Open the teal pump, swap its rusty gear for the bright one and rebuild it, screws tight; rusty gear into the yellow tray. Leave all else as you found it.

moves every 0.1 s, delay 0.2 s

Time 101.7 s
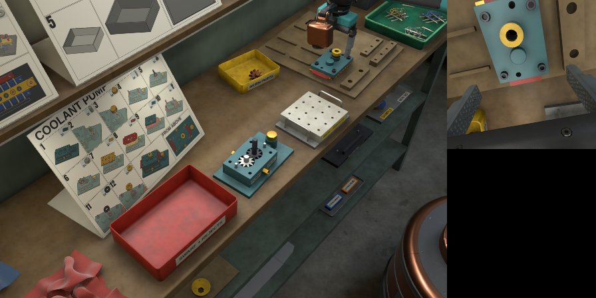C546 R591715570499600499577500436103

R504503505
hold
hold
hold
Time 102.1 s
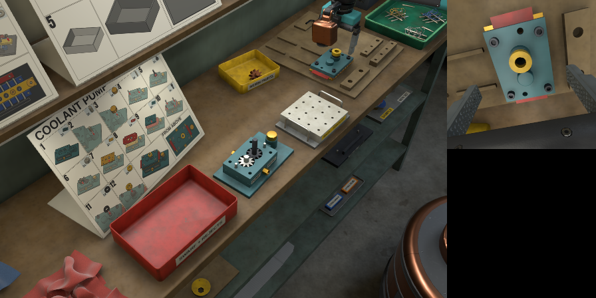C546 R593717573500600500577500436103

R501499499
hold
R501499498
R500499498
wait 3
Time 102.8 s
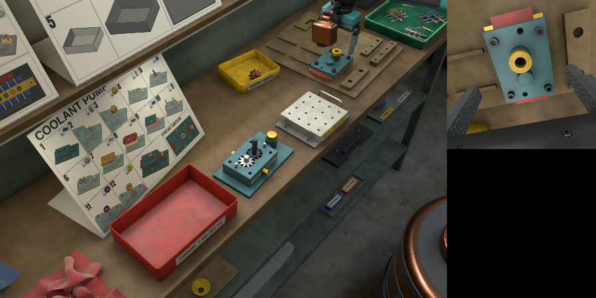C546 R593717573500600500577500436103

R501507498
R501516498
R501524498
R501526498
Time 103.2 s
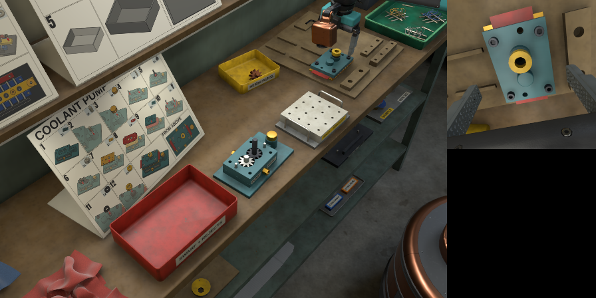C546 R593719573500600500577500436103

R501526498
R501526498
R501522499
R501518499
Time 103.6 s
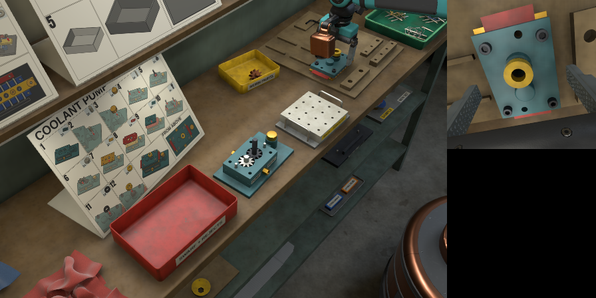C546 R593729573500600500577500436103

R501510499
hold
R500500499
hold
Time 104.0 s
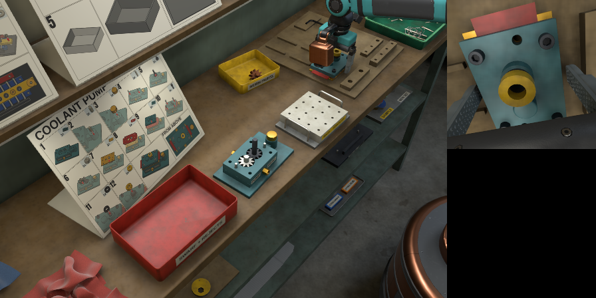C546 R594735573500600500577500436103

R500498499500499500460
R500498499500499500460
R501498499500500500460
R501498499500500500490
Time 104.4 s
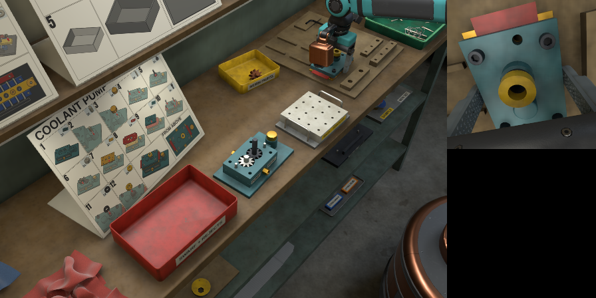C546 R594735573500600500577500437087

R501498499500500500490
R501498499500500500490
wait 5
R500496499
R500493499
R500490499
R501487499
R501487499
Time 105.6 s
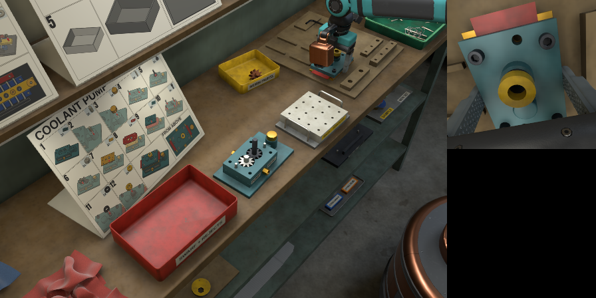C546 R594735573500600500577500436088

hold
R500488499
R500489499
hold
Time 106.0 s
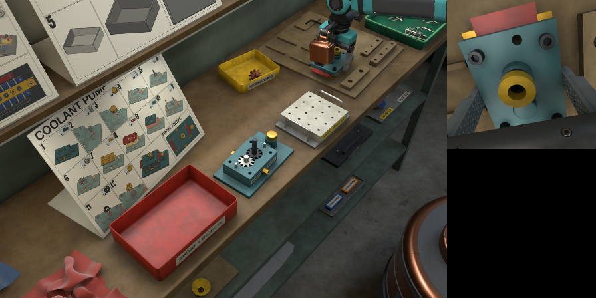C546 R594733573500600500577500437088

hold
R500486499
R500477499
R501465498
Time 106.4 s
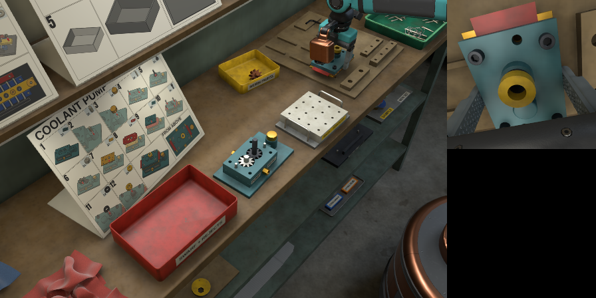C546 R594732573500600500577500437088

R500458497
R497455494
R493456489
R487462479
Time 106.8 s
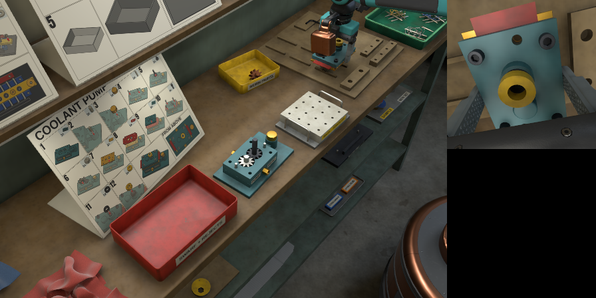C546 R594721572500600500577500437088

R481468468
R473475457
R469481450
R466487446
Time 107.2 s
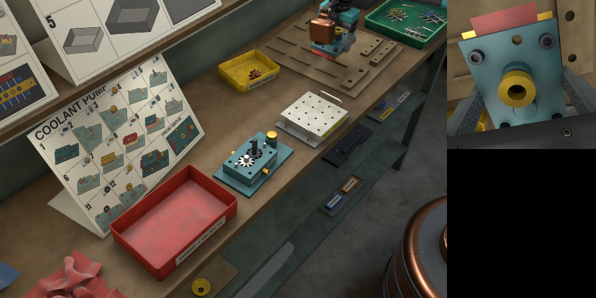C546 R588710565500600500577500436088

R465490444
R465492443500499500500
R465492443
R465492443
